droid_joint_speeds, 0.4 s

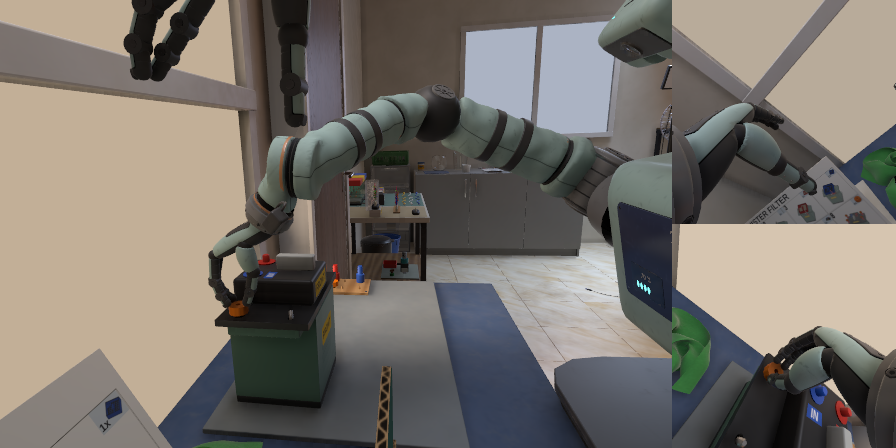R joints 127 30 -110 70 110 -70 96, 649 -3 195, -1 1 -100, 99 -12 -1, 14, tips 13 26 105, 20 53 106, 5 53 104. L joints 144 86 -94 108 -120 84 -149, 537 241 445, 34 0 -94, -94 0 -34, 81, tips 13 10 103, 18 -89 104, 3 -90 105. Torso joints 181. Base. Camera 426 501 413, 15 -96 -22, -99 -15 -4

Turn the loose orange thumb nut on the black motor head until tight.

[0.10, -0.24, -0.16, -0.28, 0.37, -0.41, 0.55, 0.82, 0.000, 0.000, 0.000, 0.000, 0.000, 0.000, 0.002, 0.002, 0.002, 0.01, -0.01, 0.00, 0.01, -0.01, 0.01, 0.01, 0.00, 0.000, 0.000, 0.000, 0.000, 0.000, 0.000, 0.000, 0.000, 0.000, 0.000, 0.000, 0.000, 0.000]
